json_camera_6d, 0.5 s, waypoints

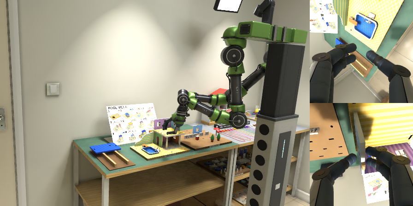R 160 132 1952, -40 79 47, -79 -4 -61, 16, tips 0 -17 145, 12 16 146, -12 16 146. L 77 175 1663, -58 65 50, 50 76 -41, 18, tips 0 18 145, 12 -17 147, -12 -17 147. Base. Camera 680, 5 -98 -19
{"right": {"position": [0.160, 0.132, 1.952], "rotation": [0.463, 0.615, -0.638, -0.789, -0.043, -0.613], "gripper": 0.016, "thumb": [0.000, -0.017, 0.145], "index": [0.012, 0.016, 0.146], "middle": [-0.012, 0.016, 0.146]}, "left": {"position": [0.077, 0.175, 1.663], "rotation": [0.645, -0.009, 0.764, 0.497, 0.764, -0.411], "gripper": 0.018, "thumb": [0.000, 0.018, 0.145], "index": [0.012, -0.017, 0.147], "middle": [-0.012, -0.017, 0.147]}, "base": [0.000, 0.000, 0.000]}

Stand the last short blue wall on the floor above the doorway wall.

{"right": {"position": [0.176, 0.048, 1.940], "rotation": [0.520, 0.652, -0.551, -0.692, -0.057, -0.720], "gripper": 0.017, "thumb": [0.000, -0.018, 0.145], "index": [0.012, 0.017, 0.146], "middle": [-0.012, 0.016, 0.146]}, "left": {"position": [0.128, 0.173, 1.726], "rotation": [0.910, 0.060, 0.410, 0.236, 0.739, -0.631], "gripper": 0.018, "thumb": [0.000, 0.018, 0.145], "index": [0.012, -0.017, 0.147], "middle": [-0.012, -0.017, 0.147]}, "base": [0.000, 0.000, 0.000]}
